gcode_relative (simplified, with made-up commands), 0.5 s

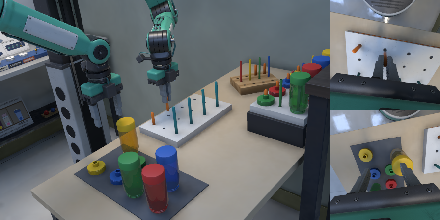R 414 -270 154, 1 0 -100, 8 100 0, 70. L 410 1 93, 0 0 -100, 8 100 0, 9. Base. Camera 1153 -836 626, -60 66 -46, 78 62 -11

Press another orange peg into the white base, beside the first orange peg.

T2 G91 G1 X-0.8 Y0.4 Z-22.3 A0.0 B0.0 C0.0 S0.0
